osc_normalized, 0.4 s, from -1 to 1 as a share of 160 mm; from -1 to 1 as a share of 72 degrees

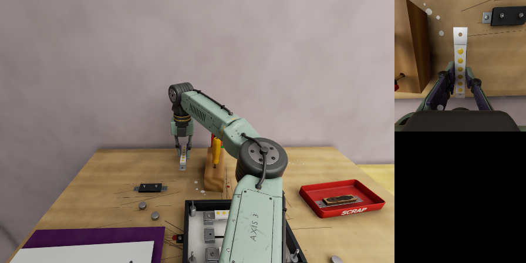R 854 45 85, 0 0 -100, 3 100 0, 21. Base. Camera 247 -1 513, 88 -1 -48, -1 -100 0

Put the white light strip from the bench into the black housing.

[-0.301, 0.152, 0.128, 0.000, 0.003, -0.175, 0.74, 0.000, 0.000, 0.000]
